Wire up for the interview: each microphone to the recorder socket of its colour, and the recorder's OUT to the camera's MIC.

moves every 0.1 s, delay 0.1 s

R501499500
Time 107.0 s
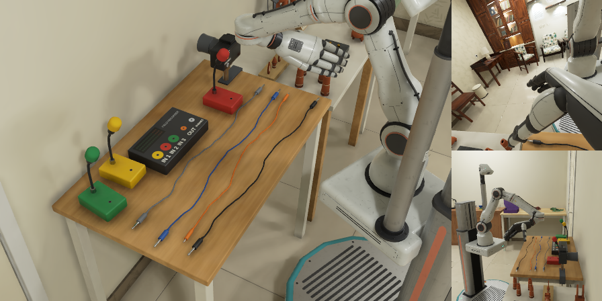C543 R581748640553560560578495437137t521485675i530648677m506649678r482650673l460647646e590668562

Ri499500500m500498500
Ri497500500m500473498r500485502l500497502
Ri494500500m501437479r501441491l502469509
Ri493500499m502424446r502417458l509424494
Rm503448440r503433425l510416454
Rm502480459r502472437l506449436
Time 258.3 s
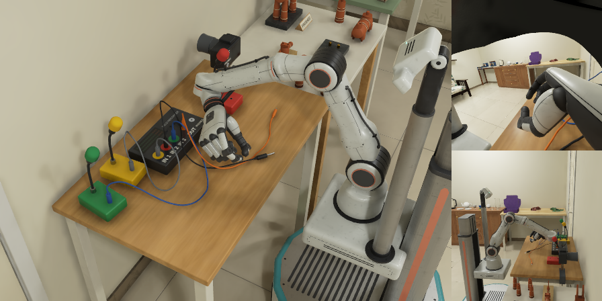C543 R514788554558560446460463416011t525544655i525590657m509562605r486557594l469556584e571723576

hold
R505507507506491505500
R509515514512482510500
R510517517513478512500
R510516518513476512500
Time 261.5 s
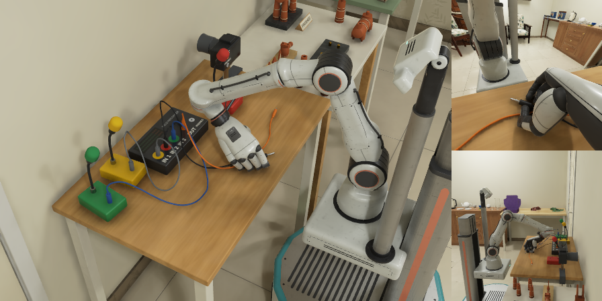C543 R530813579545587520540501408006t526546654i525586656m509561606r486557594l470556584e574720568

Rt498498500i500496501
Ri500496500
Ri500496501
Ri500496501
Ri500496501
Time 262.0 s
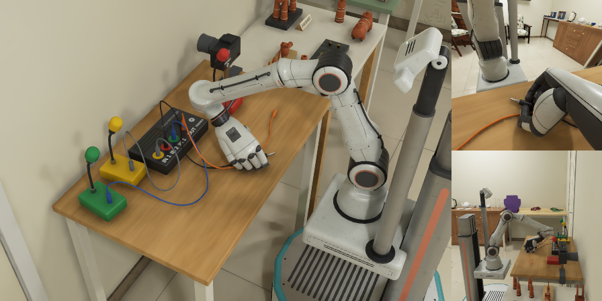C543 R530813579546587520539500408004t526545654i526580656m509561606r486557594l470556584e574720568

Ri500496501
Rt499504500i500499500m500500499
Rt499509498i501494497m500500496r500501497l500500497
Rt500514496i502490495m500499495r500500496l501500496
Rt500514495i502489494m500500495r500500496l501501496
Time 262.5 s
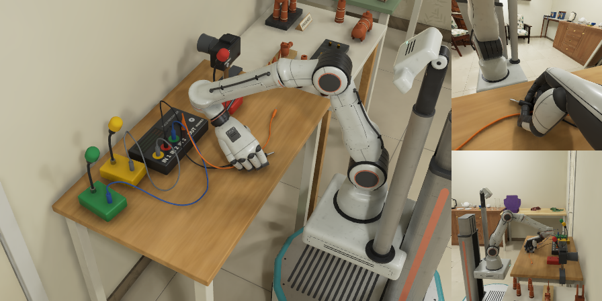C543 R530814580546587520539500408002t526547653i526577656m509561603r486558592l470556583e574720568

Ri502490495m500500495r500500496l501501496
R502500500m500500495r500500496
R502495500t500513496m500500496r500501496l501501497
R502491499i501489494m500500496r500501496l500501497
R502488500t500511496i501490495m500500496r500501496l500501497
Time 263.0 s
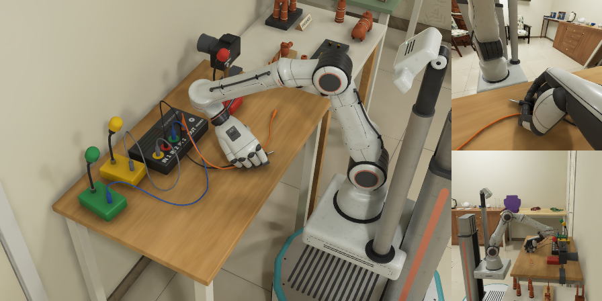C543 R530812580546587520539500408000t525549654i527578656m509561595r486558585l470557577e574720568

R501486500t500507498i501493497m500500496r500501496l500501497
R501485500t500506498i501495497m500501497r499501497l500501497
R500487500m500502498r499501497
R501490501i501494497m500502498r499502498l500501499
R501495500t501507497i501493496
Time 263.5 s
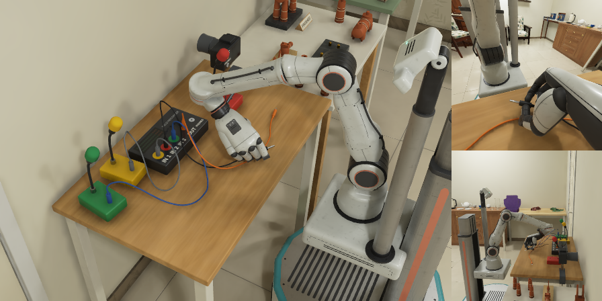C543 R530805579546587520539500408001t524549654i526578657m509563590r486559580l469559573e577718567

R501498500t501506498i501494497r500502499
hold
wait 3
R501500501
hold
hold
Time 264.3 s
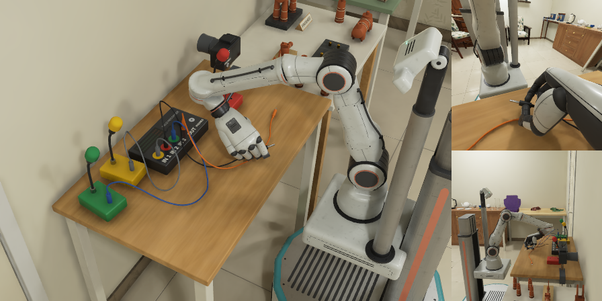C543 R530805580546586520539500408001t524549654i526578657m509564589r486561579l469560572e577718567

hold
R501496502499501504500
R500491505498503508500
R499486512498504512500t501507497i501493497
R497483519497505516500i501494497
R495481526496506519500i501493497
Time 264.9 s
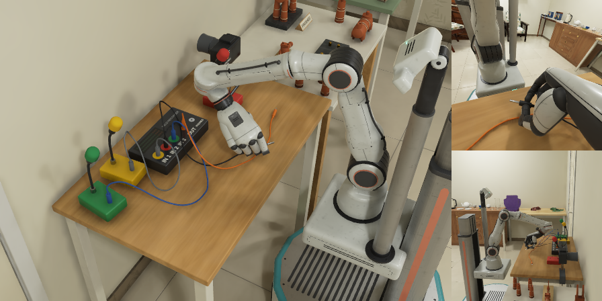C543 R529802582537591516536502407001t524549654i526578657m509564589r486561579l469560572e582716567

R494481531497506520500t501508497i501492496
R493483534497506521500t501509496i502491495
R492484536497507521500t501511496i502490495
R493485538498507520500t501512495i502489494
R493485539498506521500t502513495i503488493
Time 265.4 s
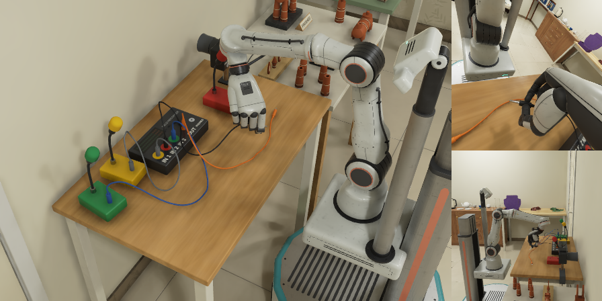C543 R524793598502600507522506403001t524549654i526578657m509564589r486561579l469560572e595713568

R492485538498506521500
R492486538499506521500
R492488537499506521500
R492488537499507521500
R492489536499507520500
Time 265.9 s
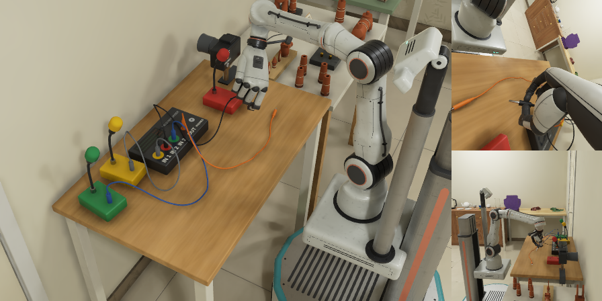C543 R517785620464593505507508401000t524550655i529578657m509564589r486561579l469560572e600713571

R492490535499507520500
R491491534499507521500
R490492532499507521500
R489493528499507521500
R488497523499507520500
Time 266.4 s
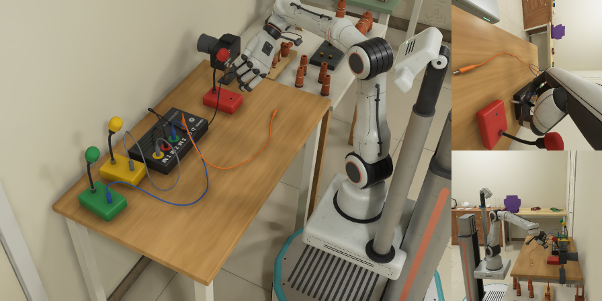C543 R511778639432573509491504400000t524550655i529578657m509564589r486561579l469560572e601714576

R491510515499506515500
R495521507500504510500
R497524501
R499521499
R500511499500500500500
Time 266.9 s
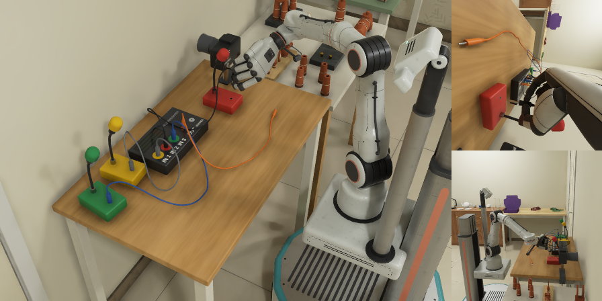C543 R506784647417554515483500402000t524550655i529578657m509564589r486561579l469560572e601715581

R501503499t503513494i500488493
Rt503511495i500489495
Rt502507497i499493497
Rt502506497i500495497
Ri500494497
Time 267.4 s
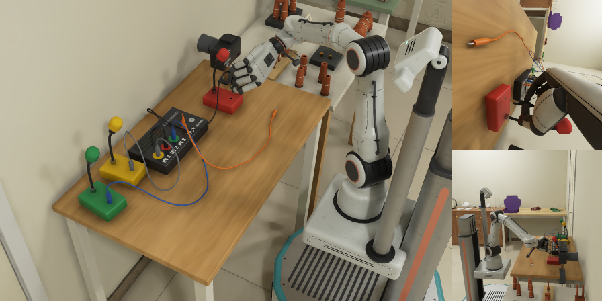C543 R506787647417554515483500402000t525549655i527578657m509564589r486561579l469560572e600715581

hold
hold
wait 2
R500499499
hold
Rt500505498
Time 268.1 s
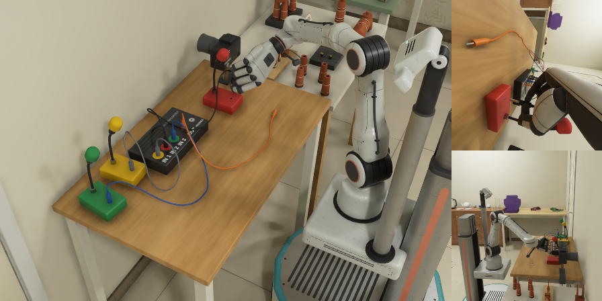C543 R506787647417555514483500402001t526549654i526579657m509564589r486561579l469560572e600715581

hold
hold
R501504500500500503500
R501509501500500505500
R500509501500501504500
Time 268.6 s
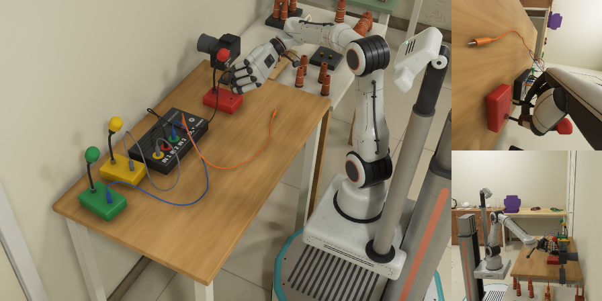C543 R506788647416552514483499402001t525549654i526579657m509564589r486561579l469560572e600715581

R499505500500500503500
R497503498
R496502498
R497501498
R498501499
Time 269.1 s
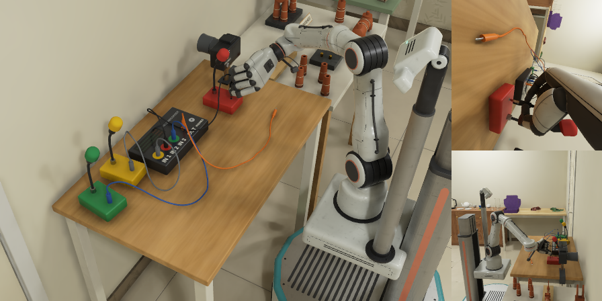C543 R504791647414549514483499402001t525549654i526579657m509564589r486561579l469560572e600716583

R498502499
R499502499
R501502499
R502503500
hold
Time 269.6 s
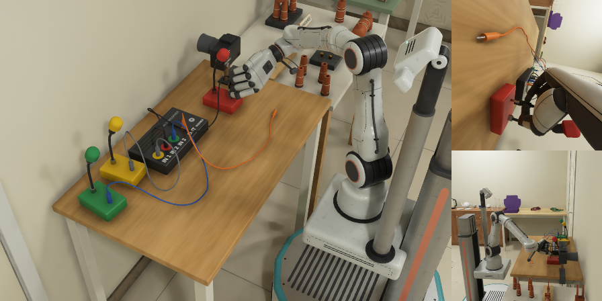C543 R504792647414549514483499402001t525549654i526579657m509564589r486561579l469560572e599716584

hold
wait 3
R501502499t500509497i502490495m500500501r500500501
R501506499t501512495i503488493
R500510500
R500511500t501509496i501490494r500500499
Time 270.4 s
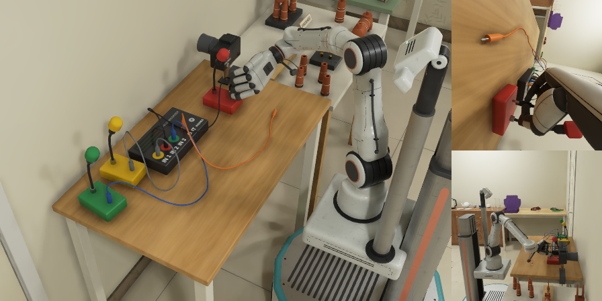C543 R504794647414549514483499401000t525549654i527578657m509564590r486561580l469560572e599716584

Rt500503499i499496499
R501502499t500499500i499501501r500500499
R500500499t501499500i500502500r500500501
R499499500t501498500i500502500r500500501
R498492500t501498500i500503500
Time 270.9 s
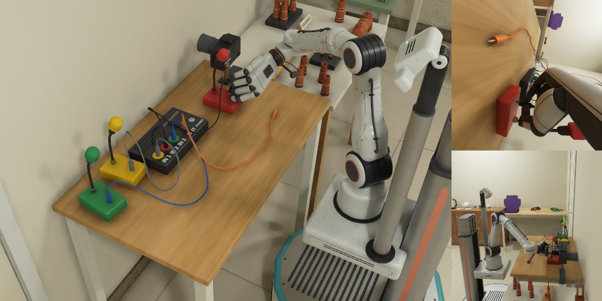C543 R504796647414549515483499402003t524547655i526579657m509564590r486561580l469560572e599716585

R498485501t500495500i499507500m500499502r500499502l500499502
R498482501t500494500i499509499m500499508l500500504
R498485501t500497500i499506499m500499508r500498509l500499505
R498490500t500501500m499500509l501497508
Rt500503500m499499508r500499504
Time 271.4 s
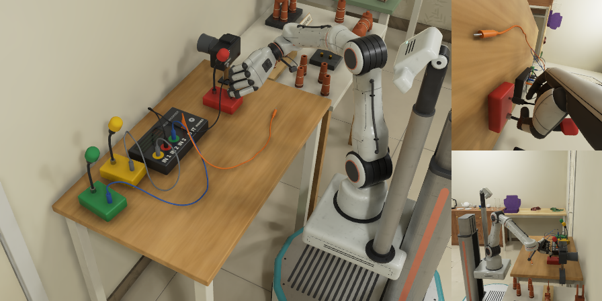C543 R503790647414549515483499402013t525542654i525589656m509562597r486559584l468559576e599716584

Rm500500503r499500503l501499503
Rt499504500i500497500m500500504r500499505l501499503
Rt499505500i500495500
hold
Rt500503500i501495500
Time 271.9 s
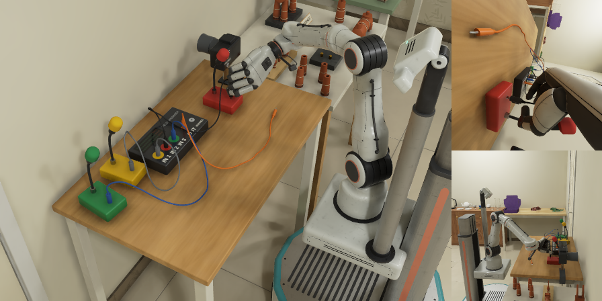C543 R502789647414549514483499402006t524547654i525587657m509561605r486557593l470555584e599716583

Ri500495500
Rt500502500i500495500
Rt500503500i500495500
Rt500504500i501495500
Rt500504500i501495500
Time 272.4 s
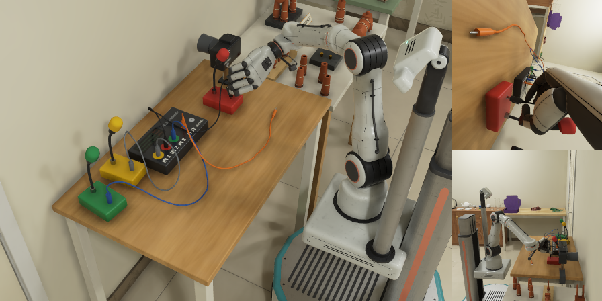C543 R502789647414549514483499402000t524551655i526581657m509561605r486557594l470555585e599716583

Rt500504500i501495500
R501500499t500504500i500494499
R501504499t500500499i500498499
R501509499t501509496i502491495m500500497r500500498l500501498
R501513499t503516492i504484490m500499495r500500496l501500496
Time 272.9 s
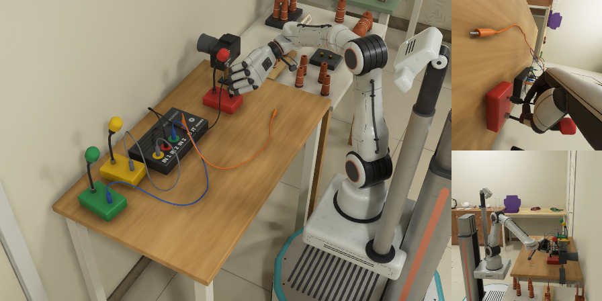C543 R503789647414549515483499402000t524554655i526576658m509562605r486557594l470555585e599716583

R501515499t505523488i505477485r500500496l501501496
R501515498t506526486i506475483m500500495r500500496l501501496
R501514498m500500495r500500496l501501496
R501513498m500500496r499500496
Rm500500496r499501496l500501497
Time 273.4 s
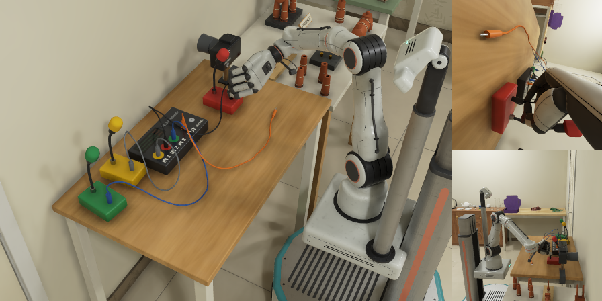C543 R503793647414549515482499402000t521556653i527575656m509561598r486557588l470557579e599716585

Rt508524487m500500496r500501496l500501497
R501512498499500500500m500500496r500501496l500501497
Rm500501496r500501497l500501497
hold
R501510498m500502498r499502498l500501499
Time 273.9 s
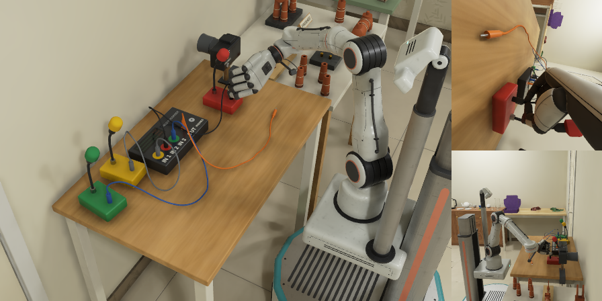C543 R503793647414549515482499402000t520556652i526575656m509562591r486558582l470558574e599716585

R501504498
R501498499
R501497499r500502499
Rt507523488i505477484
R502498500t506515492i503486489m500500503r500500502l501499502
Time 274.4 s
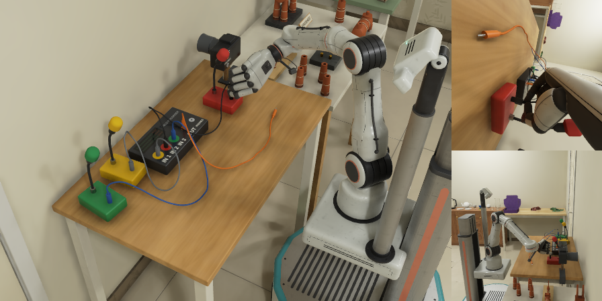C543 R503793647414550514482498402000t521557653i527573656m509563589r486560580l469559573e599716584

Rt504500499i500502497m500500506r500499505l501497508
Rt503490502i498513500m499499513r500497512l501498506
R501498499t503488502i498514500m500498511l501498508
Rt502489502i498512502m500499508l501499506
Rt500496501i499504501m500500503r500500503l501499504
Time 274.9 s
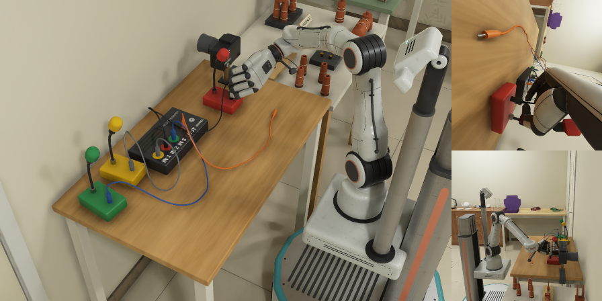C543 R503792647414549514482498402004t524549654i526585656m509562602r486558591l470556580e599716584

Ri499500500m500500502l500500502
R502499500t500500499i500500499
R506498499t500498499i500502499
R512496497i500502500
R518494496
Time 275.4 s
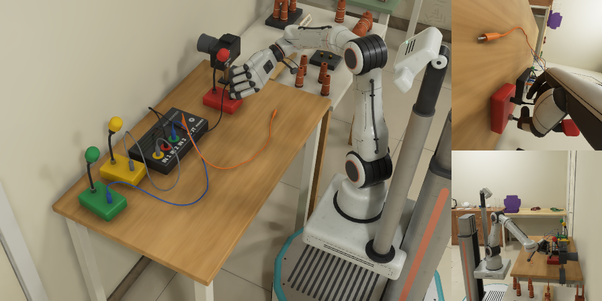C543 R505792647414549515482498402012t525543654i525591656m509561605r486558594l470556585e600716584

R521494496
R518495497
R514496498
R507498499
hold
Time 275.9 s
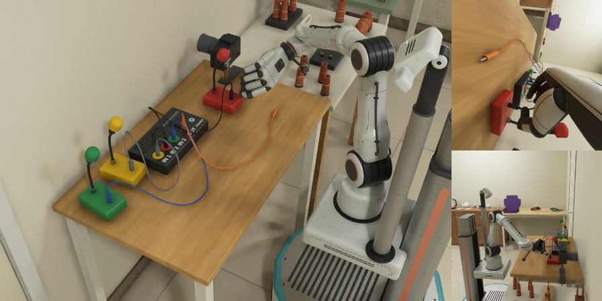C543 R514789645414549515482498402013t524542654i525591656m509561605r486558594l470556585e603714579

hold
hold
hold
R503498500498504500500t500502500i500499500
R506496500495509500500t500506499i500496499m500500498r500500499l501500498
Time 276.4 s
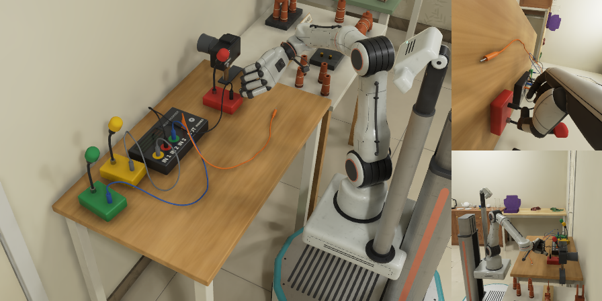C543 R514789646414549515482498402013t524542654i525591656m509561605r486558594l470556585e603714579

R509494502491514501500t500503500i500498500m500501500r500499500l501500500
R511493504488518501500t500503499i500497499m500501500l500500499
R512492507485522501500t501507498i502492497m500500497r500500496l500501497
R511490509485523502500t500499500i500499500m499500501r499500500l500500501
R510490512485523502500t500497502r500500502
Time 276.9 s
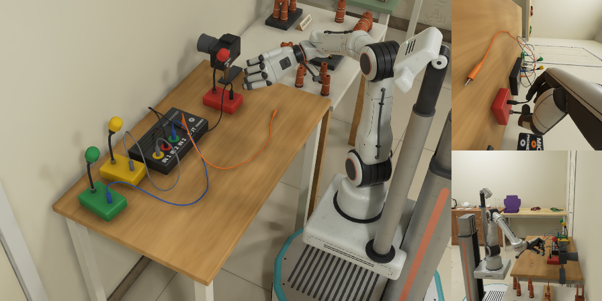C543 R519786649421553531451477416002t525550653i526584654m509562603r486557591l470556582e607712570

R508490514485524502500i499504502l500500502
R506490516485524502500t500498501
R504489517485524502500
R503489518485524502500l501500500
R502489518486523502500
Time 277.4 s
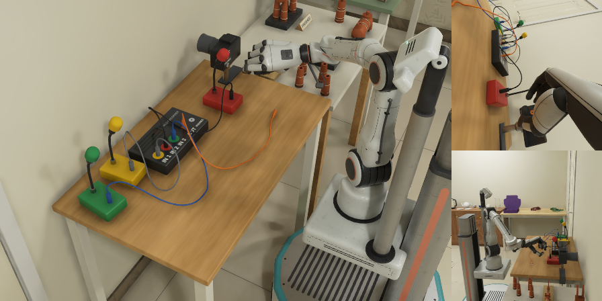C543 R523781659437562546423455455009t525545655i525588656m508562606r486557594l469556585e611711557

R502490518486524502500
R501490518486524503500
R500491517487524503500
R500492517487524503500
R500493516487524504500
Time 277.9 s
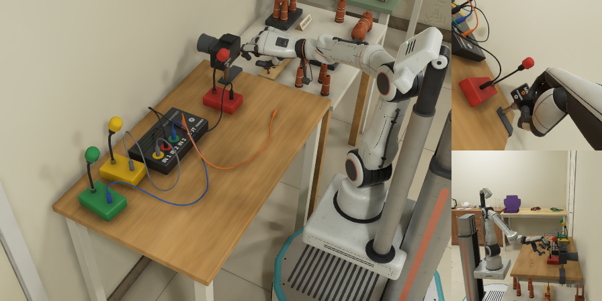C543 R525777669455574551417445507009t525545655i525588656m508562606r486557594l470556585e614712547

R499494515487525505500
R499495512488525505500
R499495510489525505500
R500495507490525506500
R501496504491525507500
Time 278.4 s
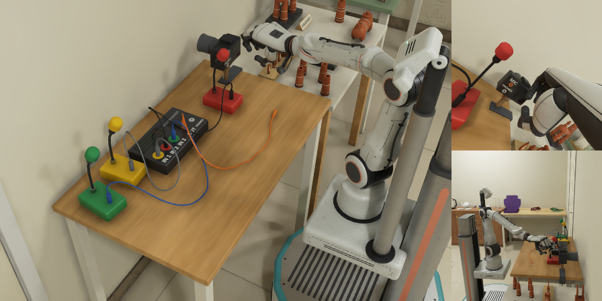C543 R526775676470583548438445557009t525545655i525588656m508562606r486557594l470556585e618712544

R503497500492525507500
R504497497493526508500
R506498493494526508500
R508502488494525508500
R509505485495526509500
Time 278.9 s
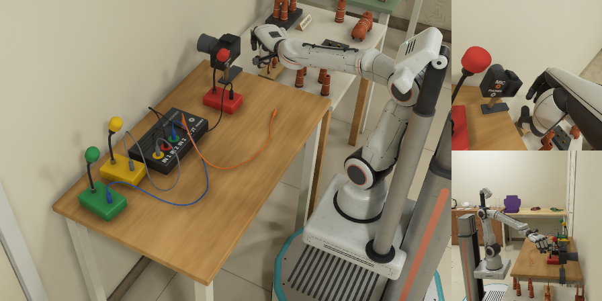C543 R529775675479586547482450585009t525545655i525588656m508562606r486557594l470556585e622712545

R510506483496526509500
R512507480496526509500
R513507478496526509500
R513508477497526509500
R512510476498525509500
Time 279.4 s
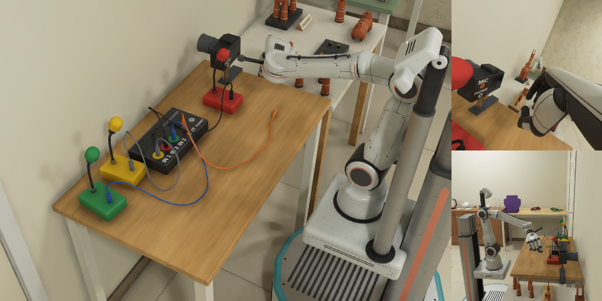C543 R537779664486586550536458583009t525545655i525588656m508562606r486557594l470556585e623712549

R512511475498525509500
R511512473498526509500
R509513473498527509500
R507514473498526509500
R505515473498526509500
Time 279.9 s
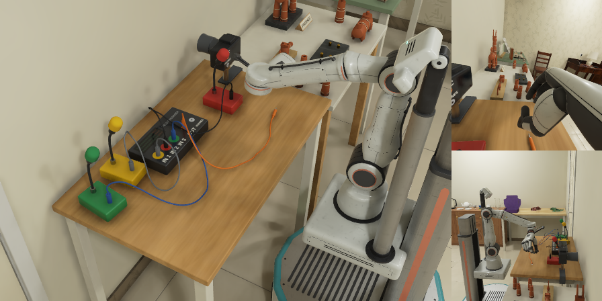C543 R544785650494584554578470555009t525545655i525588656m508562606r486557594l470556585e616711555

R503516474498527509500
R499517475498527509500
R496518477499526508500
R494519479499526508500
R492519480499526508500
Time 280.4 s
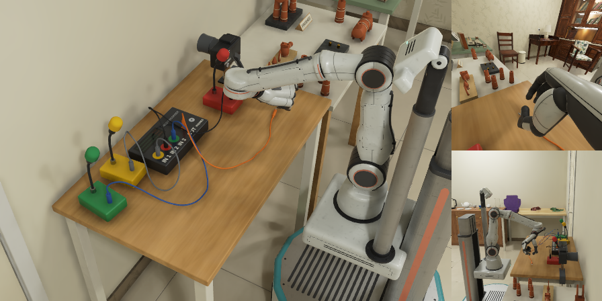C543 R545795636506584553599487509009t525545655i525588656m508562606r486557594l470556585e601712561

R490518482499525508500
R490517485499523507500
R491513489498517505500
R494508494498511504500
R497504497
